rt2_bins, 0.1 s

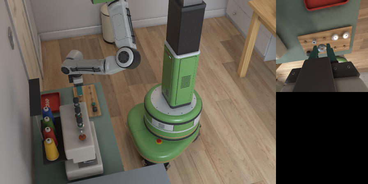R 558 70 828, 0 0 -100, -8 -100 0, 31. Base. Camera 709 1486 2128, -24 -69 -69, -94 33 0

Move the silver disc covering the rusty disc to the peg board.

0 128 126 116 128 128 128 185 128 128 128
